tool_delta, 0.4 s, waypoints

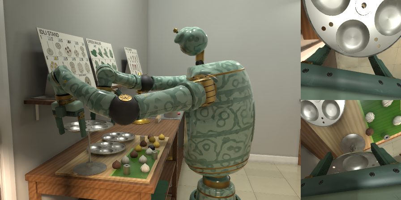R -208 251 1118, -5 99 -13, 90 -2 -44, 96. L -292 256 949, 11 98 15, 90 -3 -44, 96. Base. Camera 448, 0 14 99, 100 -1 0

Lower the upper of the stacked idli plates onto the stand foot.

R498501510500498500499 L504499512501501500499 B500500500
